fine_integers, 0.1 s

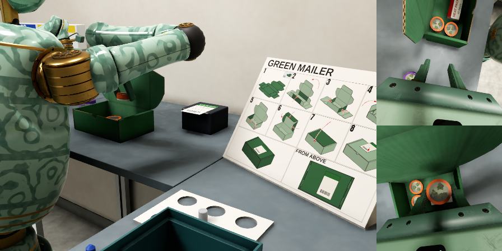R 438 -49 126, 40 -1 -91, -3 -100 -1, 55. L 448 210 141, -3 -42 -90, -100 5 1, 44. Base. Camera -390 -905 392, 77 56 -30, 59 -81 -1
43765,-4877,12644,30723,-557,6486,5476,44844,20967,14141,19270,-20133,4205,4447,0,0,0

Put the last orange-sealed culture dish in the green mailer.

44637,-4882,10594,30743,-481,6485,5187,44838,20987,14133,19270,-20127,4207,4447,4,4,1
